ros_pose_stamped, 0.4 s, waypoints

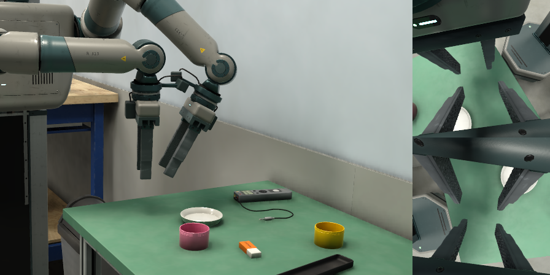R 607 121 103, -5 2 -100, 93 -35 -5, 58. L 616 179 105, -16 -43 -89, -94 35 0, 70. Base. Camera 1804 -502 465, -82 54 -21, 54 84 4
right_pose: {position: {x: 0.6074, y: 0.1210, z: 0.1030}, orientation: {x: -0.822, y: -0.569, z: 0.015, w: 0.023}}
right_gripper: {position: 0.0576}
left_pose: {position: {x: 0.6164, y: 0.1786, z: 0.1050}, orientation: {x: 0.553, y: -0.799, z: 0.133, w: 0.194}}
left_gripper: {position: 0.0701}
base: {forward: 0.0000, left: 0.0000, turn_left: 0.000}

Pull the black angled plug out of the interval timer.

right_pose: {position: {x: 0.6072, y: 0.1210, z: 0.1031}, orientation: {x: -0.822, y: -0.569, z: 0.015, w: 0.022}}
left_pose: {position: {x: 0.6163, y: 0.1787, z: 0.1051}, orientation: {x: 0.553, y: -0.799, z: 0.133, w: 0.195}}
base: {forward: 0.0052, left: 0.0180, turn_left: 0.017}
